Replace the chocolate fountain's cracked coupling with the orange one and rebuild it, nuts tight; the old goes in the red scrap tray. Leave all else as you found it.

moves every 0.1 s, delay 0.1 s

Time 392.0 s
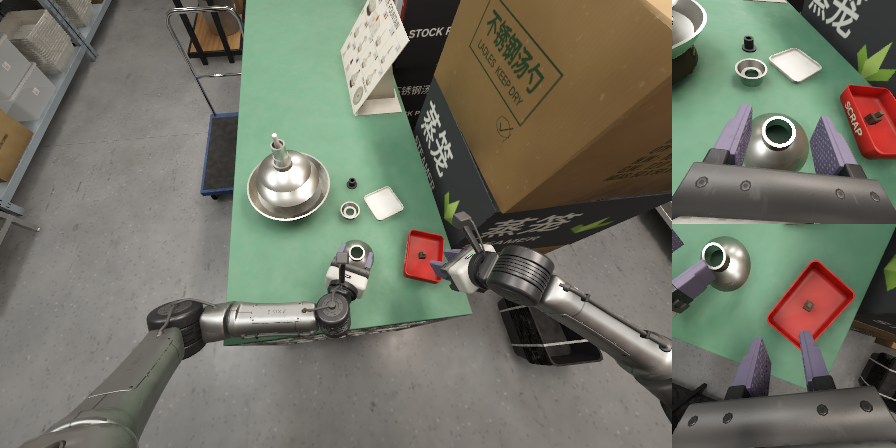C565 R563639290472588538580500560033e641607224 L516657302531533589595500468063e421642253

L505519515
L506520515
L504516511
L501510505
hold
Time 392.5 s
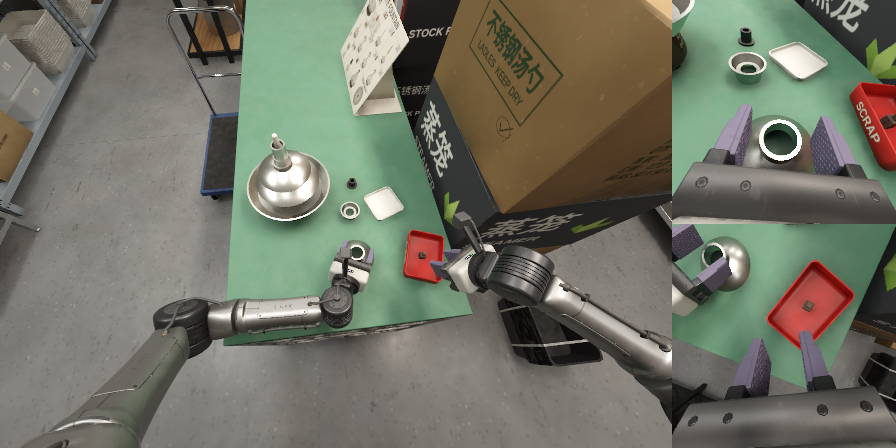C565 R563639290472588538580500560033e641607224 L518665308530532590595500468063e424643253

L500500500
hold
L500500500500500500460
L500500500500500500460
L500500500500500500460
L500500500500500500460
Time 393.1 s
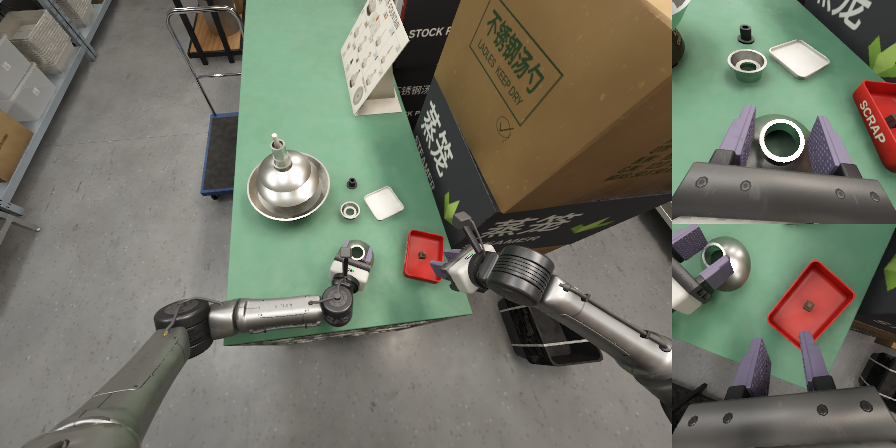C565 R563639290472588538580500560033e641607224 L518666308531533589595500468052e424643253

L500500500500500500460
L500500500500500500490
L500498500500500500490
L500488500500500500490
L500474501
L497457505e494487516
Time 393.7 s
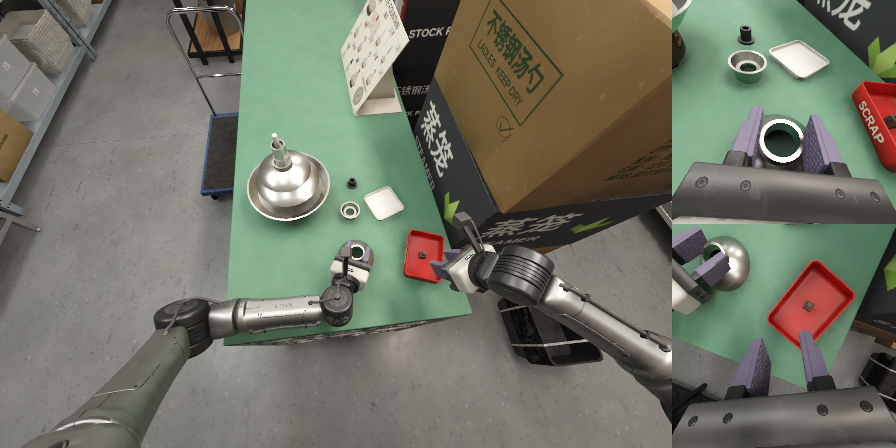C565 R563639290472588538580500560033e641607224 L518664308531533589595500468043e424642254

L491446509e491482521
L482442518
L475444525
L471445530
L471446530
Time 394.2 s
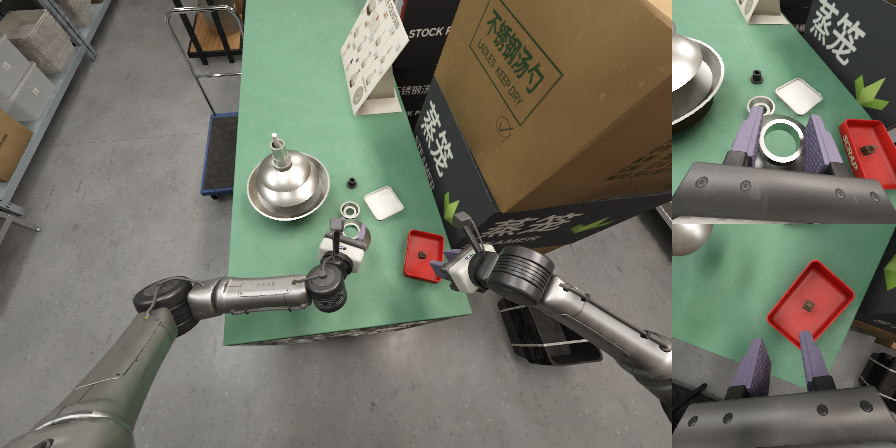C565 R563639290472588538580500560033e641607224 L512638315531533589595500468043e417632264

L471445530
L471446529
L471446530
L471448530
L469455531
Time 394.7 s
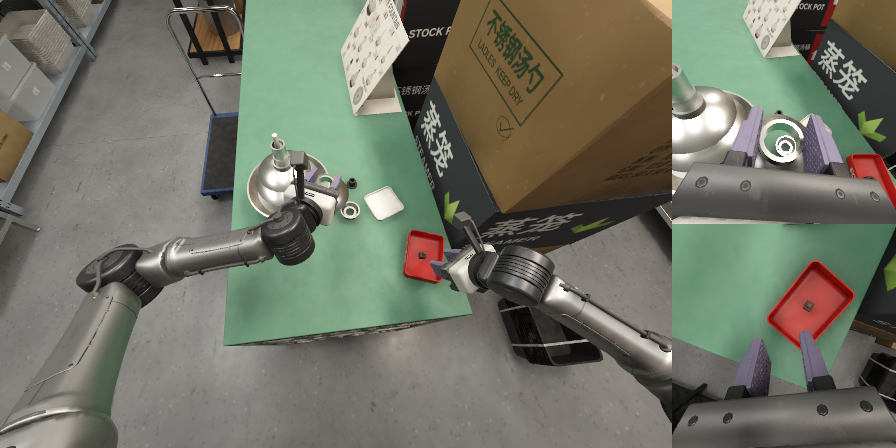C565 R563639290472588538580500560033e642607224 L496609330531533589595500468043e404614274

L467465533
L467478534
L467488534
L467497532
L468501531
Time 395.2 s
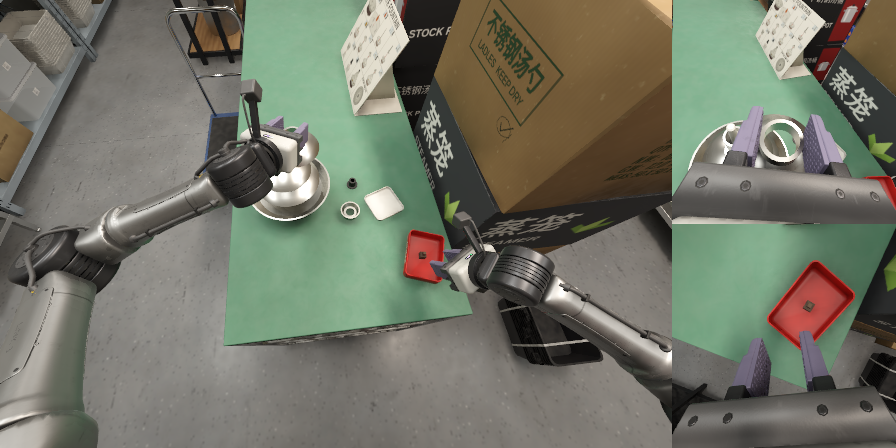C565 R563639290472588538580500560033e642607224 L479593347531533589595500467043e392599274

L475509524
L484516516
L493524507
L498527502
L500527500
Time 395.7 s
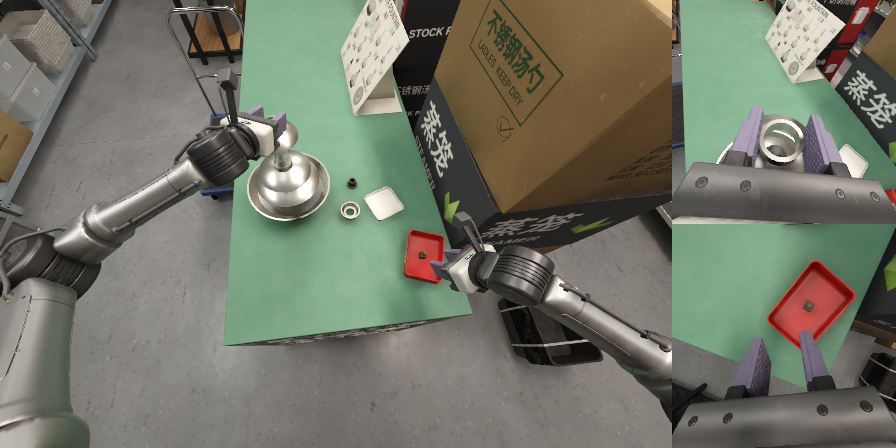C565 R563639290472588538580500560033e642607224 L467599358531533589595500468043e387599271

L501523499
L500514499
L500505500
hold
hold
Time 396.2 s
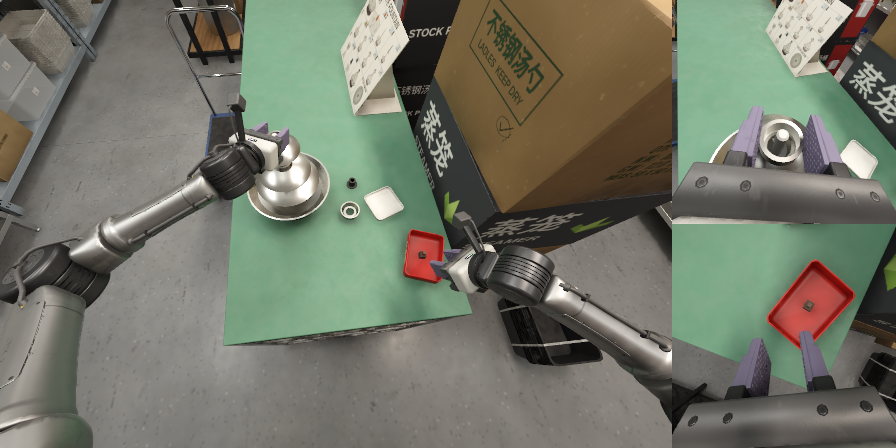C565 R563639290472588538580500560033e641607224 L467609358531532590595500468043e388603269

L500502500
L500505500
L500506500
L500505500
L500503500
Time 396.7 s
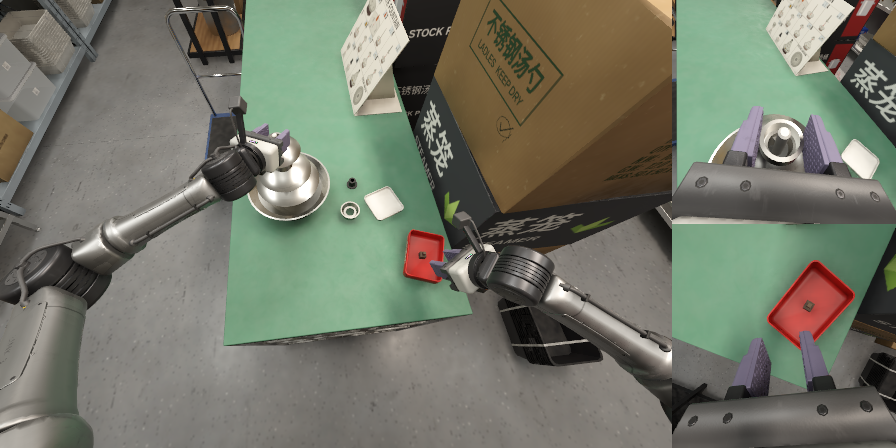C565 R563639290472588538580500560033e641607224 L467610358531533589595500468043e388604268

hold
hold
hold
L500510500
L500519500
L500522499
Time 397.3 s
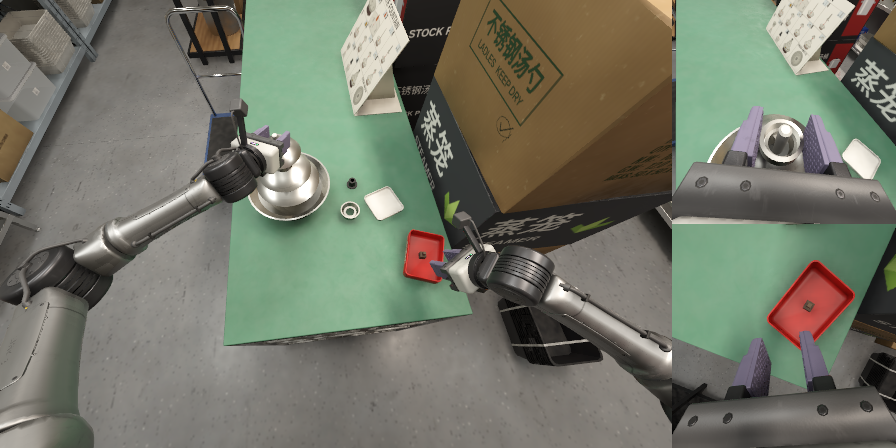C565 R563639290472588538580500560033e642607224 L467612358531533589595500468043e388605268

L500516499
L500509500
hold
hold
L500501500500500500533
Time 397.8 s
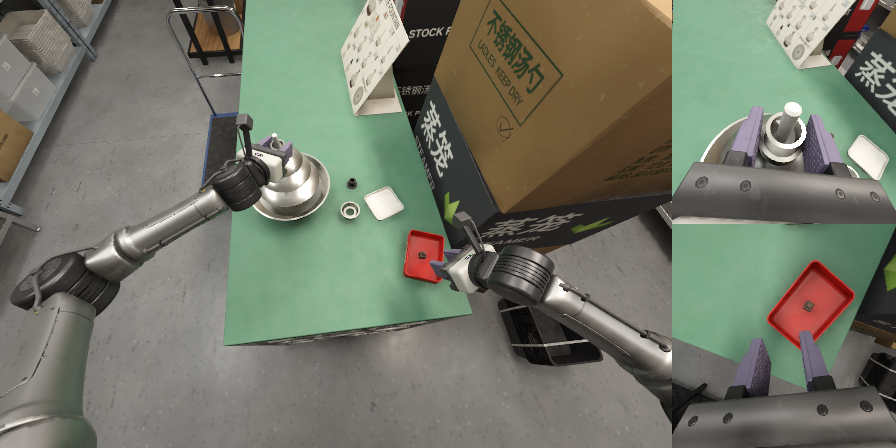C565 R563639290472588538580500560033e642607224 L468619358531532590595500468043e389609266

hold
hold
hold
hold
hold
hold
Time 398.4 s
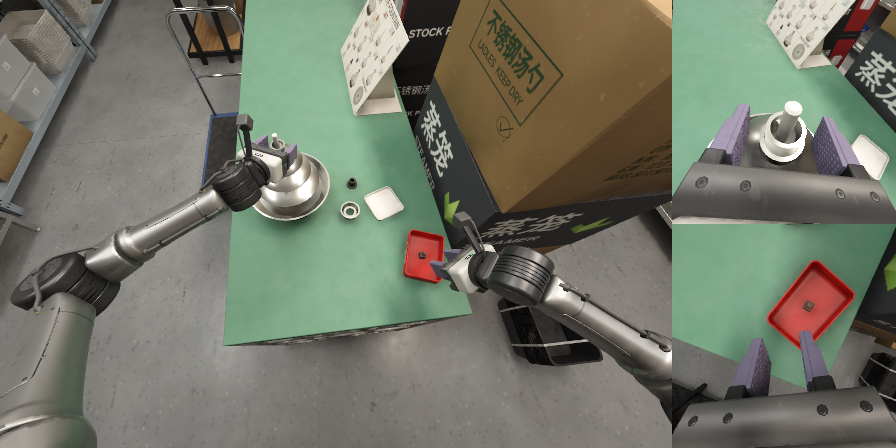C565 R563639290472588538580500560033e641607224 L468620358531532590595500468072e389609266

hold
L498499494
L493497482
L492497468
L495499456e483506478
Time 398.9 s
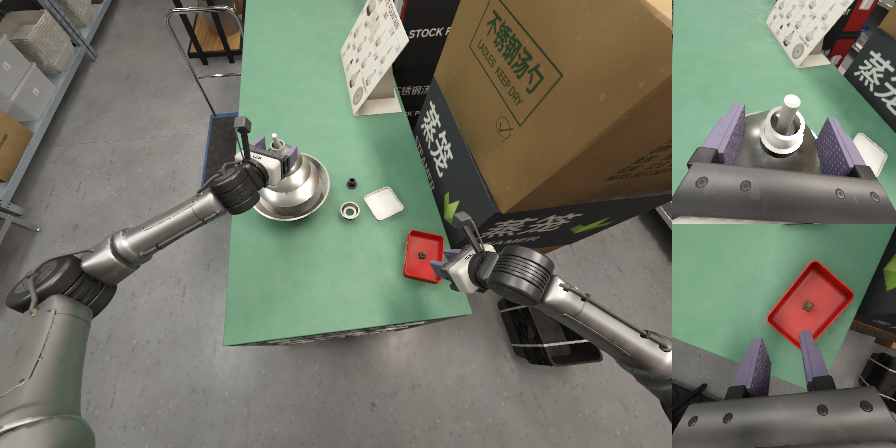C565 R563639290472588538580500560033e641607224 L466619355531532590595500468076e387609264

L510505453
L532514458
L550521464
L557524467
L557527471
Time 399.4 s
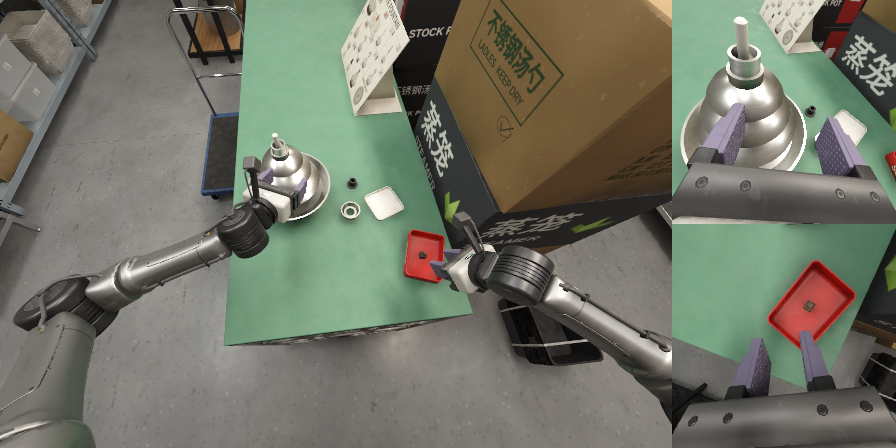C565 R563639290472588538580500560033e642607224 L477624333531532589595500468076e389618258

L556531480
L552537496
L546543514
L534545524
L522544525
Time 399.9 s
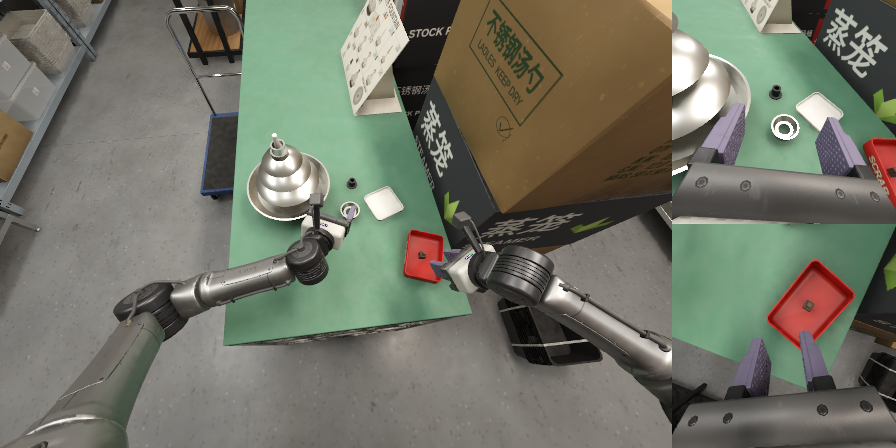C565 R563639290472588538580500560033e641607224 L505642328530532590595500468076e414634260

L513539520
L507532515
L503521509
L500509505
L499502501
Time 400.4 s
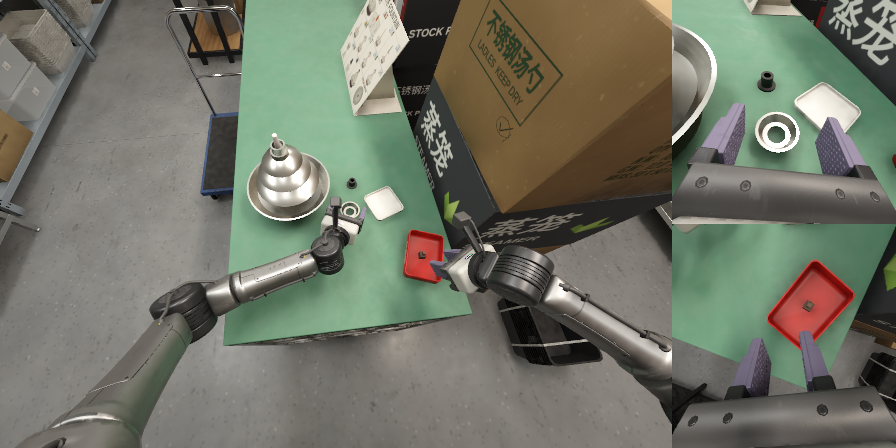C565 R563639290472588538580500560033e641607224 L512660337531532590595500468076e425638260

hold
hold
L501506505
L503512510
L504515512
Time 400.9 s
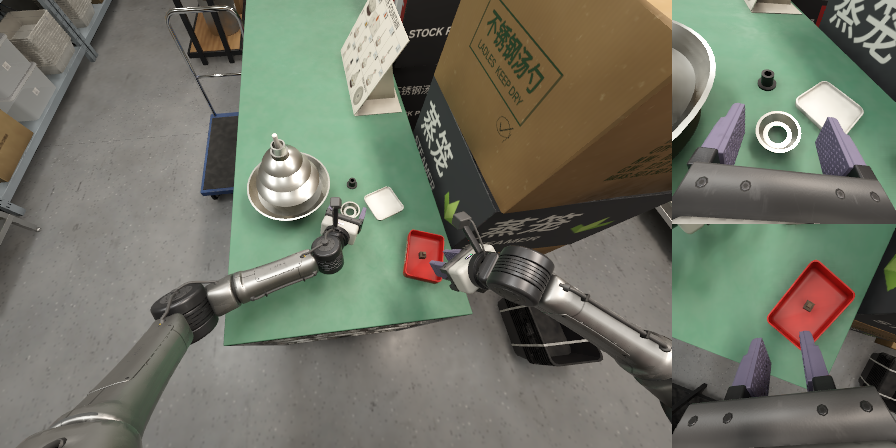C565 R563639290472588538580500560033e642607224 L512661338531532589595500468076e426638260

L504514511
L503513509
L502510507
L501505503
hold
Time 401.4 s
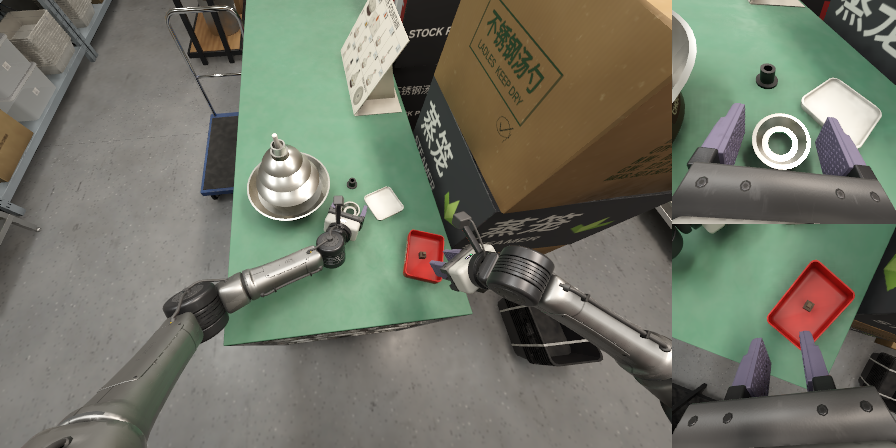C565 R563639290472588538580500560033e641607224 L514668344531532590595500468076e431639261

hold
hold
L500500500499500500460
L500500500499500500460
L500500501500500500460
hold
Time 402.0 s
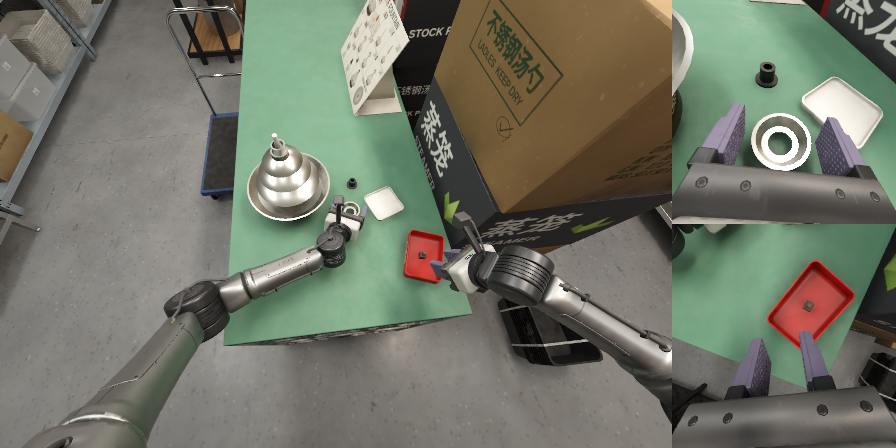C565 R563639290472588538580500560033e641607224 L514669344531533589595500468076e431639261

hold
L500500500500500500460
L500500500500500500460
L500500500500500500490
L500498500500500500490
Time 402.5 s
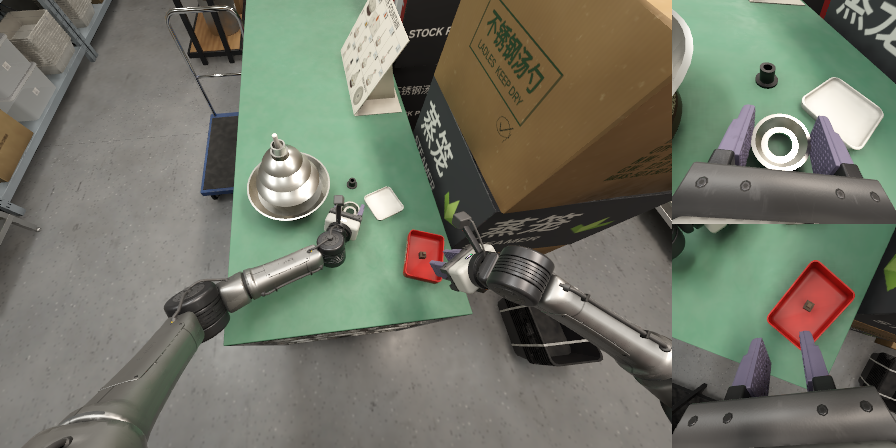C565 R563639290472588538580500560033e641607224 L514669344531533589595500468058e431639261

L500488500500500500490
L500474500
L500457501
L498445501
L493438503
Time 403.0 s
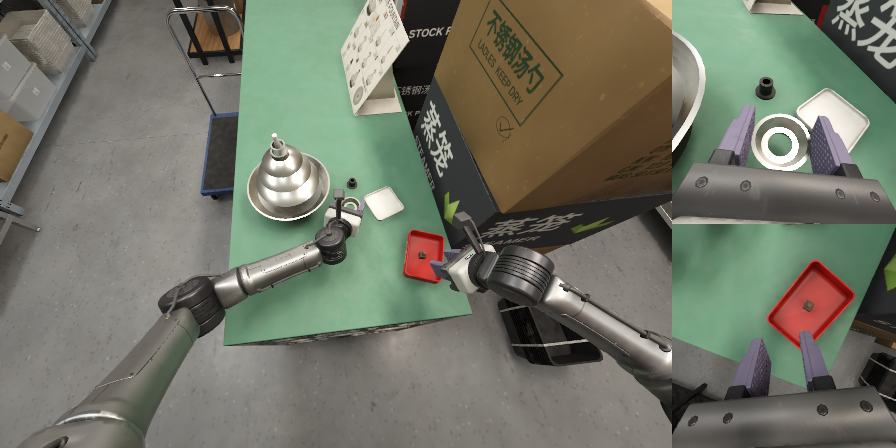C565 R563639290472588538580500560033e641607224 L514658344531533589595500468058e428636264

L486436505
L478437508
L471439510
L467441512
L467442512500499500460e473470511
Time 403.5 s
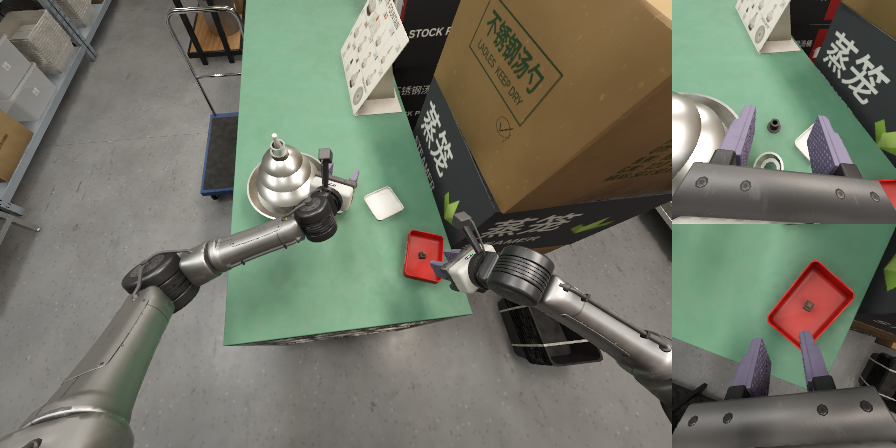C565 R563639290472588538580500560033e642607224 L505626346531533589595500468052e416622273

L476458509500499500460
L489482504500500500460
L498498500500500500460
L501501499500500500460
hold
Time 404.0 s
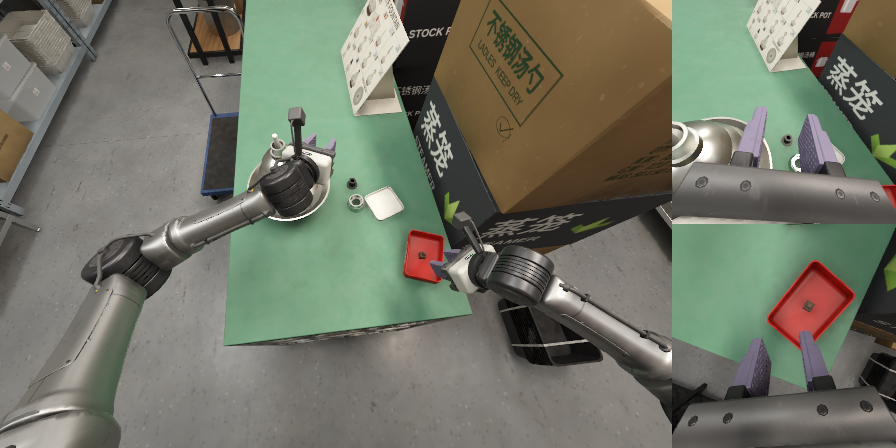C565 R563639290472588538580500560033e641607224 L495609350530533589595500468032e408613277

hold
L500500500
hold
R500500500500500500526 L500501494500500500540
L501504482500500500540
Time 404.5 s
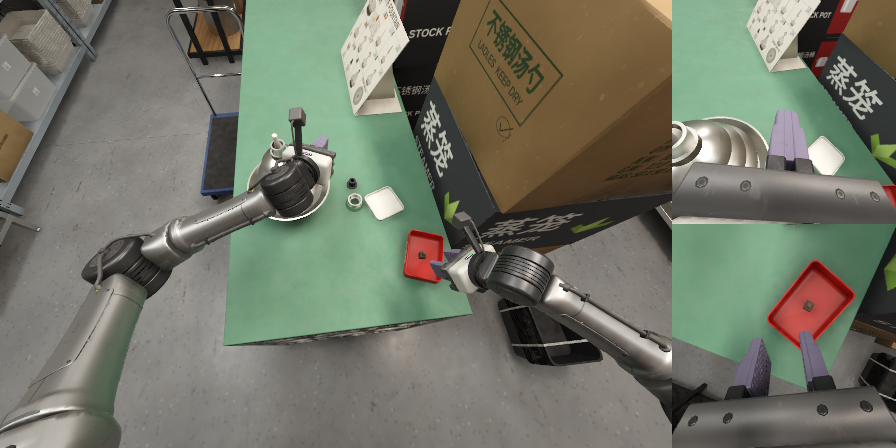C565 R563639290472588538580500560033e641607224 L495609350530533589595500468000e408613277

R497501504 L502509466499499498540
R490503512498499498500 L503513451497497494540
R481506524496498497500 L502516447494493485540
R472508537494498496500 L500517454489487474540
R467510546493498495500 L500518463485483465540
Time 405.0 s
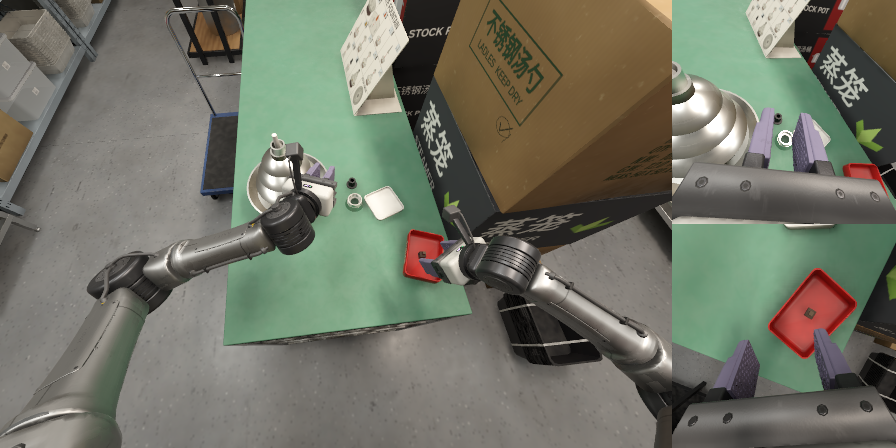C565 R559641295473590535579500561059e636611231 L496614331530534589596489473027e407622269

R464511550493497494500 L500517472484481461540
R463511550493497493500 L500517477484481460500e525543457
R462511550493497493500 L500516479483481460500
R463512549494498494500 L500516479483480460500
R466514547495498495500 L499516479484480460500
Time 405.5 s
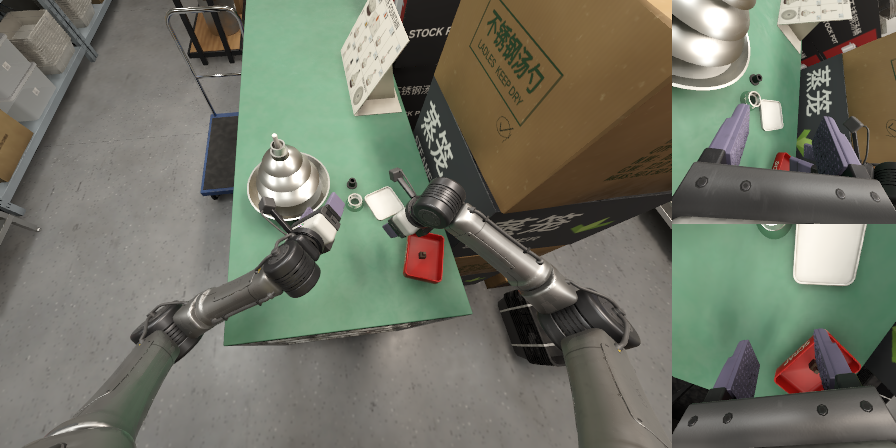C565 R540646320482596521576500565059e610618259 L497622315526540588567427514072e418644249

R470516541496498496500 L500516479484481460500
R474519535497499498500 L500516479483481460500
R477521532499500499500 L500515481484482463500
R480522529 L501512483487485470500
R482521525 L500508488492490479500
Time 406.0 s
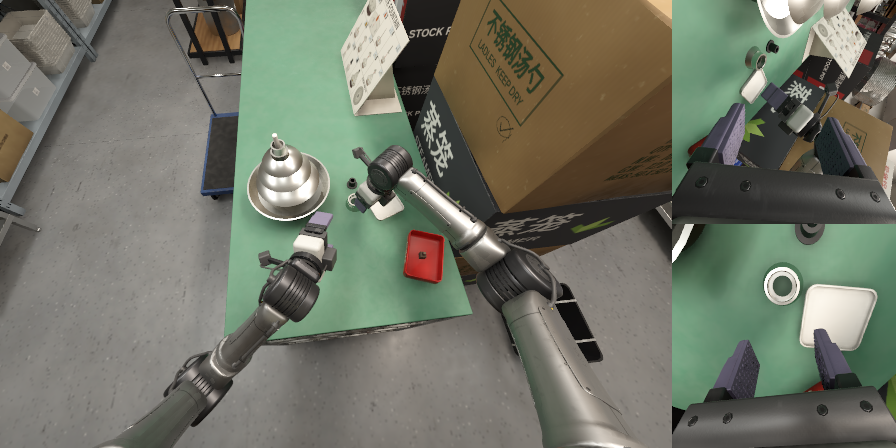C565 R524655341487598513574501567059e584616274 L497631304527546584493414550076e434657222

R486518521 L500504495496495490500
R490513516
R496507508
R500502502
hold
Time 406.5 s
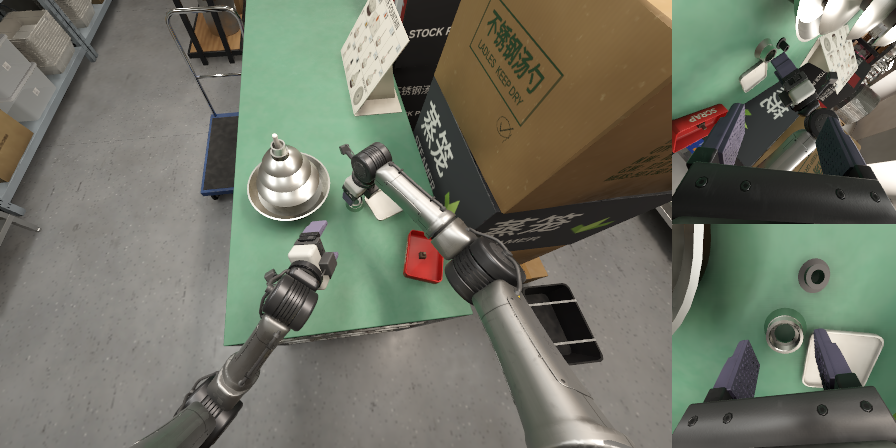C565 R517663351487598514574500568059e571614278 L497633301528547584471421554076e439659214

hold
R501501499
R501504498
R501512498
R500520499
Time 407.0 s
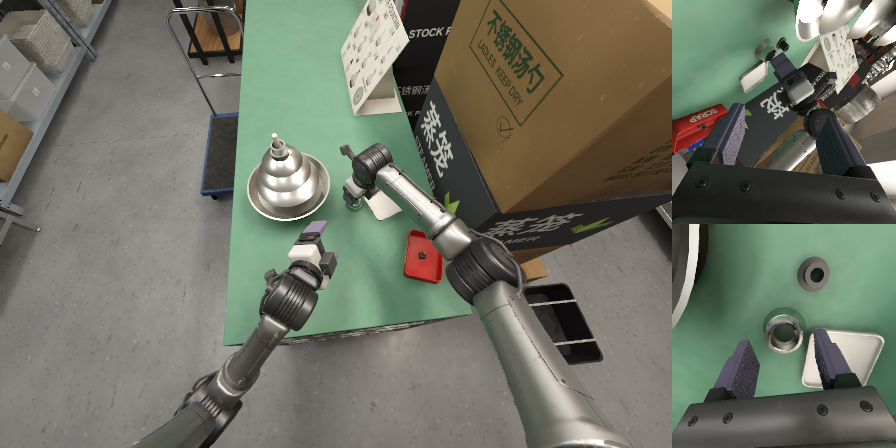C565 R517664350487598514574500567059e572615278 L497633301528547583472421554076e438659214

R499521500
R500517500
R500510500
hold
hold
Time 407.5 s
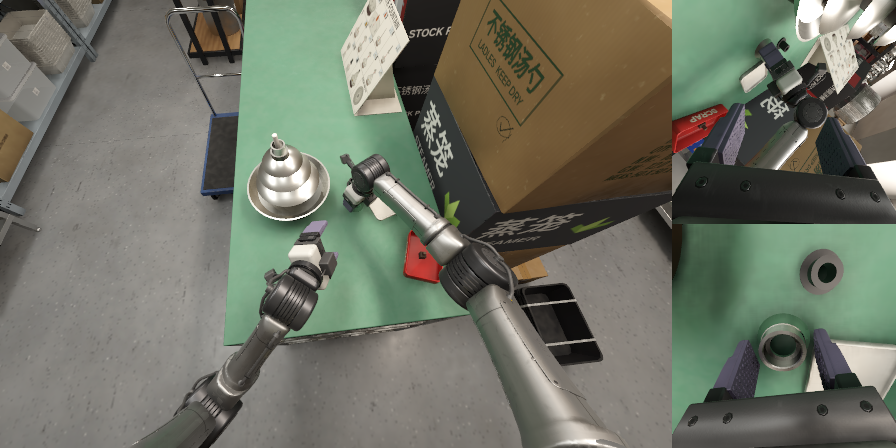C565 R518673350487598514574500567059e569617276 L497633301528547583472421554076e438659214

hold
R500500500500500500460
R500500500500500500460
R500500500500500500460
hold
R500500500500500500460
R500500500500500500490
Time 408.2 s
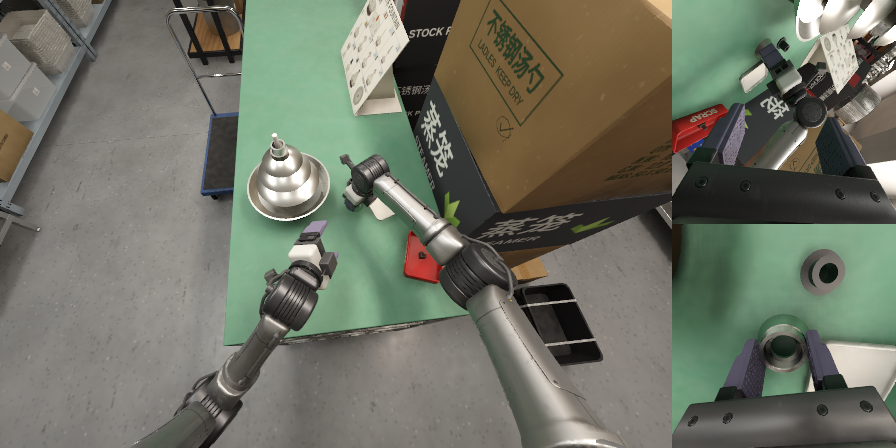C565 R517673350487598514574500567044e569617276 L497633301528547583472421554076e438659214

R500495500500500500490
R500487500500500500490
R500478500
R500471500500500501500
R499470495500498507500e519495500
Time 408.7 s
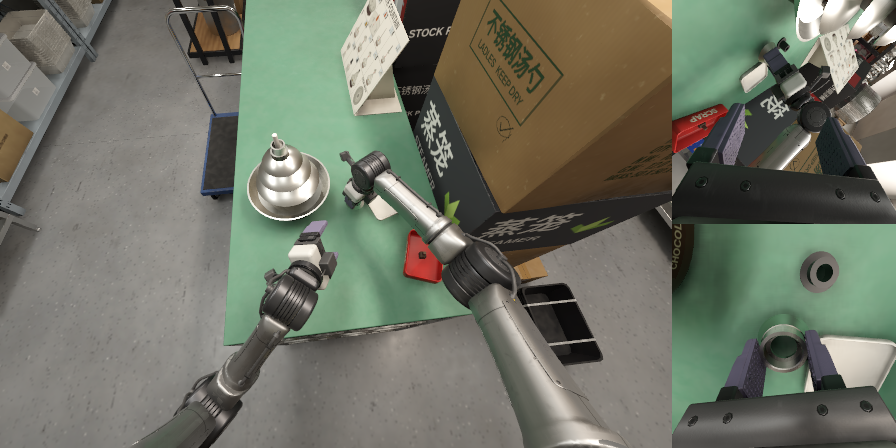C565 R517668350487598514574500567044e571616277 L497633301528547583472421554076e438659214

R498473487500496516500
R497479481500494523500
R496483478501493527500
R496486477501493528500
R496487477500493527500
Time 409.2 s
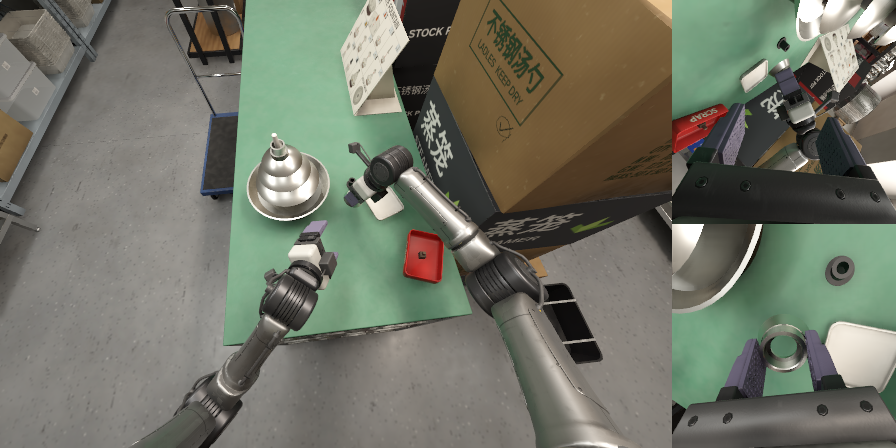C565 R516655343458590513565520573044e584620272 L497633301528548583472421554076e438659215

R497486478500493527500
R497485478500493527500
R498486478500494527500
R497485477501494528500
R498485477501493528500
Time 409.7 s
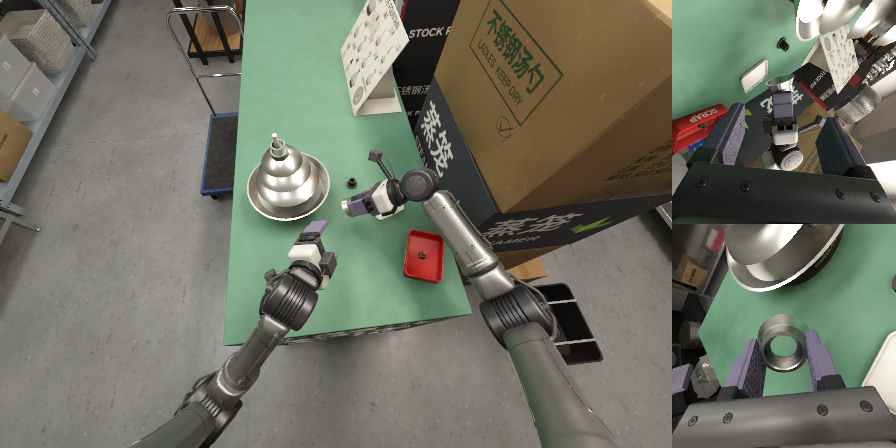C565 R515647331420559505539547579044e592631258 L497633301528548583472421554076e438659215

R499485477500493527500
R497485478500494526500
R494486478501494525500
R489491482501495520500
R484498489500497510500
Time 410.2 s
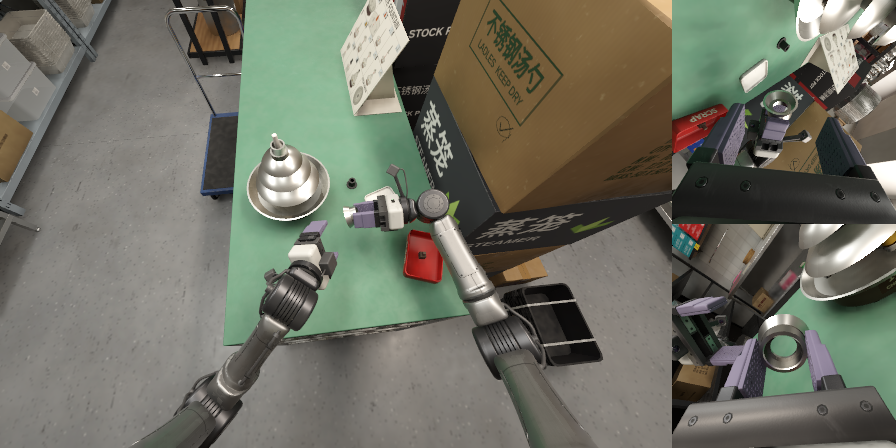C565 R513639319401515494504557582044e589642246 L497633301528548583472421554076e438659215

R485501495
R492501499500500500500
hold
hold
hold
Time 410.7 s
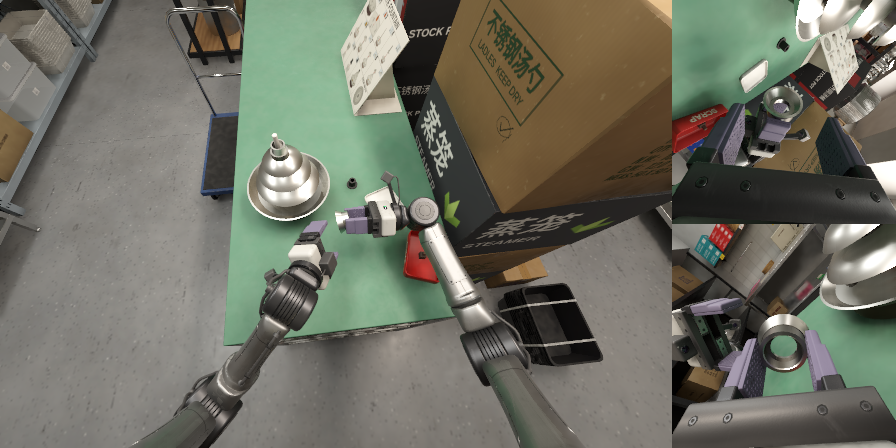C565 R508639316400506492497557582044e584644244 L497633301528547583472421554076e438659215

L504503508
L510507517
L513509522
L513510522
L510510520
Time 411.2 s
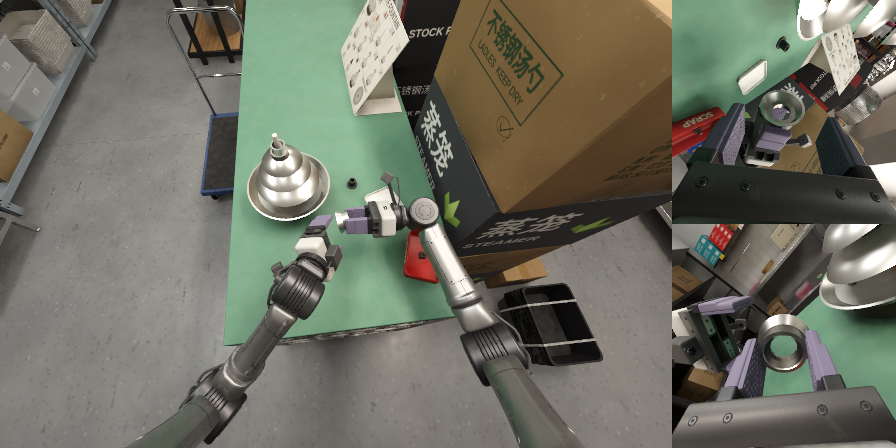C565 R508639316400506492497557582044e584644244 L500635307528547583472421554076e441658218

L508509517
L506507514
L505506512
L504506511
L504506511
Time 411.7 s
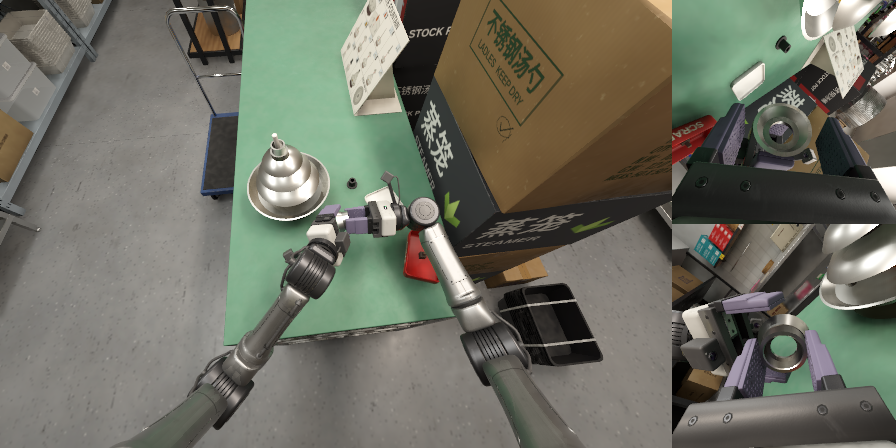C565 R508639316400506492497557582044e584644244 L504640316528548583472421554076e444657224

L502504507
hold
hold
hold
hold
